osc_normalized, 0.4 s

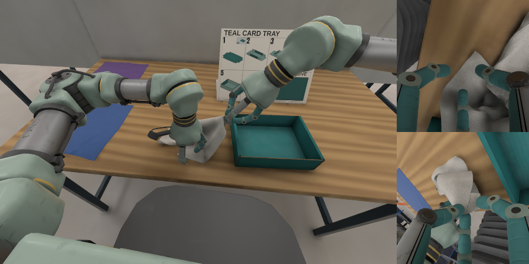R 456 -29 960, 2 53 -85, -86 -43 -28, 16, tips 0 -6 145, 26 15 146, -8 9 146. L 389 91 841, 0 0 -100, 56 83 0, 43, tips 0 29 147, 25 -15 146, -26 -15 147. Base. Head 9 49. Camera 103 11 1278, 65 10 -75, 15 -99 0

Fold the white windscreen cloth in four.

[0.000, 0.000, 0.000, 0.000, 0.000, 0.000, 0.98, 0.000, 0.000, 0.000, 0.000, 0.000, 0.000, 0.000, 0.000, 0.000, -0.013, -0.019, -0.118, 0.000, 0.000, -0.100, 0.39, 0.000, 0.000, 0.000, 0.000, 0.000, 0.000, 0.000, 0.000, 0.000, 0.000, 0.000, 0.000, 0.000, 0.000]
